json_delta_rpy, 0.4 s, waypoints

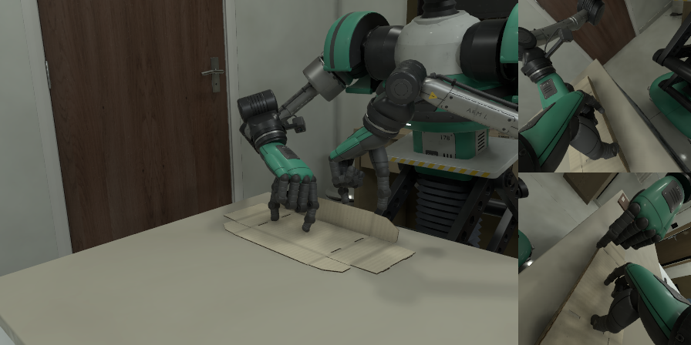R 464 -53 16, 19 0 -98, 1 100 1, 41, tips 14 9 124, 15 85 125, 6 43 74, -10 40 66, -21 39 59. L 389 49 58, 0 10 -100, 3 99 10, 41, tips 14 -8 125, 13 -85 125, 6 -43 74, -10 -40 66, -21 -39 59. Base. Camera 1052 521 319, -65 -72 -25, -74 67 -3

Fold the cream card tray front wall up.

{"right": {"position": {"x": -2.8, "y": -1.0, "z": -19.6}, "rotation": {"roll": -0.8, "pitch": 1.7, "yaw": 0.4}, "grip": 0.44, "thumb": {"thumb_x": 9.7, "thumb_y": -0.7, "thumb_z": 0.3}, "index": {"index_x": 4.7, "index_y": 2.2, "index_z": 0.8}, "middle": {"middle_x": 0.0, "middle_y": 0.0, "middle_z": -0.7}, "ring": {"ring_x": 0.4, "ring_y": 0.1, "ring_z": -0.3}, "little": {"little_x": 0.3, "little_y": 0.0, "little_z": -0.1}}, "left": {"position": {"x": 34.0, "y": 2.1, "z": -13.1}, "rotation": {"roll": 1.0, "pitch": 0.0, "yaw": 1.0}, "thumb": {"thumb_x": 0.0, "thumb_y": 0.6, "thumb_z": 0.1}, "index": {"index_x": -4.3, "index_y": 0.6, "index_z": -0.6}, "middle": {"middle_x": 0.0, "middle_y": 0.0, "middle_z": -0.6}, "ring": {"ring_x": -0.1, "ring_y": -0.3, "ring_z": 0.2}, "little": {"little_x": -0.1, "little_y": 0.0, "little_z": -0.1}}, "base": {"forward": 0.2, "left": 0.0, "turn_left": 0.0}}
